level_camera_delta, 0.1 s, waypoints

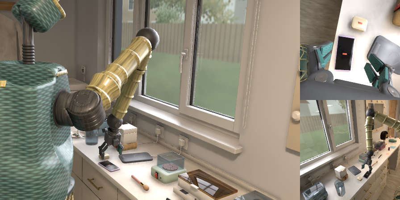R -194 699 1720, -11 95 30, 86 -6 51, 98. Camera 778, 1 21 98, 100 -5 0

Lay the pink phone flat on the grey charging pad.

R491507497500484506500
